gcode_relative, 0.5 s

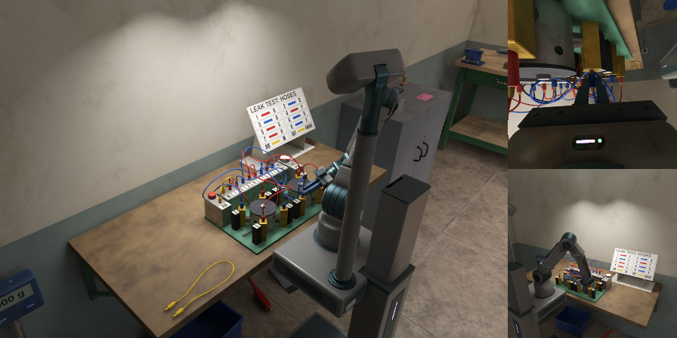R 325 -137 129, 40 76 -51, -89 46 -1, 12. Base. Camera -557 998 1094, 62 -59 -52, -68 -73 1

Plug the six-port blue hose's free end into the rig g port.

G91 G1 X0.1 Y1.2 Z-11.4 A-0.3 B0.5 C0.3 S0.4
